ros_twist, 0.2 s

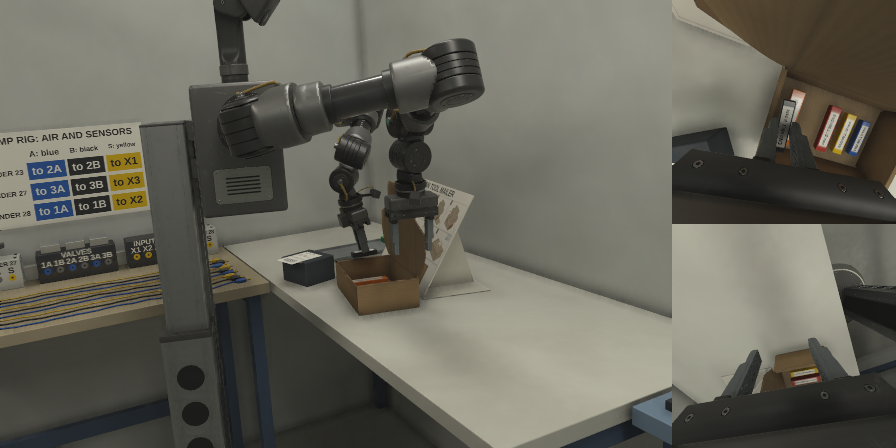R 406 -142 197, 0 7 -100, -100 -5 0, 66. L 363 212 116, 21 3 -98, 14 -99 0, 17. Base. Camera 46 -1415 540, 14 97 -21, 98 -16 -7

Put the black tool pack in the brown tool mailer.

right_twist: {linear: {x: 0.000, y: 0.000, z: 0.000}, angular: {x: 0.00, y: 0.00, z: 0.00}}
right_gripper: {position: 0.066}
left_twist: {linear: {x: 0.001, y: -0.071, z: -0.001}, angular: {x: 0.04, y: -0.01, z: -0.31}}
left_gripper: {position: 0.000}
cmd_vel: {linear: {x: 0.000, y: 0.000}, angular: {z: 0.00}}
